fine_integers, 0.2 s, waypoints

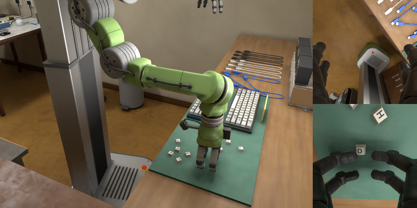R 475 -350 823, 6 -1 -100, 16 99 0, 20, tips 18 -18 130, 18 18 131, -18 18 131, -18 -18 130. L 424 475 1116, 0 0 -100, 56 -83 0, 126, tips 18 74 147, 18 -74 147, -18 -74 147, -18 74 147. Base. Camera 429 -938 1378, -17 84 -52, 98 20 0
47481,-35037,82336,2414,30738,-64,1979,1843,-1810,13030,1842,1768,13054,-1842,1768,13059,-1842,-1801,13031,42438,47510,111611,30008,9286,45,12610,1843,7400,14658,1842,-7407,14654,-1842,-7407,14654,-1842,7407,14654,0,0,0

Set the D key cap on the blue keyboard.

47433,-35766,82055,2375,30782,-183,1948,1843,-1804,13030,1842,1749,13049,-1842,1778,13052,-1842,-1811,13023,42433,47531,111595,30006,9285,35,12610,1843,7400,14657,1842,-7408,14653,-1842,-7408,14653,-1842,7407,14654,-15,1,0
